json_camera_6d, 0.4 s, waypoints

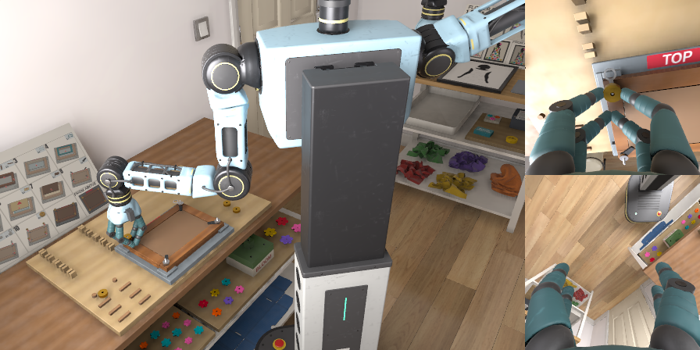R 481 -331 1339, 4 84 55, -99 11 -10, 112, tips 19 -66 131, 19 66 131, -19 66 131, -19 -66 131. L -368 179 1261, 4 84 54, 72 -40 57, 17, tips 19 17 130, 19 -17 131, -19 -6 130, -19 4 130. Base. Camera 904, -4 -83 -55
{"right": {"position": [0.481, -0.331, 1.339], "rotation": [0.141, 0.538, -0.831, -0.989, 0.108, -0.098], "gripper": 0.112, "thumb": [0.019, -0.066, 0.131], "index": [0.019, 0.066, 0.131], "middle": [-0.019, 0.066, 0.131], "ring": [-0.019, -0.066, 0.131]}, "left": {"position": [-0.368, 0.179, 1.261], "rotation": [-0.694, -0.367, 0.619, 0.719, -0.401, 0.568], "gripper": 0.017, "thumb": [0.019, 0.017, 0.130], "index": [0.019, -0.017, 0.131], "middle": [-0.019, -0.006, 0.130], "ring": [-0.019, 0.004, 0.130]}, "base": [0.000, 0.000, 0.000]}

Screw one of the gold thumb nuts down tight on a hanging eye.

{"right": {"position": [0.481, -0.331, 1.340], "rotation": [0.141, 0.539, -0.830, -0.989, 0.109, -0.097], "gripper": 0.112, "thumb": [0.019, -0.066, 0.131], "index": [0.019, 0.066, 0.131], "middle": [-0.019, 0.066, 0.131], "ring": [-0.019, -0.066, 0.131]}, "left": {"position": [-0.388, 0.182, 1.257], "rotation": [0.307, -0.536, 0.787, 0.951, 0.138, -0.278], "gripper": 0.002, "thumb": [0.018, 0.003, 0.125], "index": [0.019, 0.008, 0.119], "middle": [-0.019, 0.016, 0.117], "ring": [-0.019, -0.019, 0.116]}, "base": [0.000, 0.000, 0.000]}
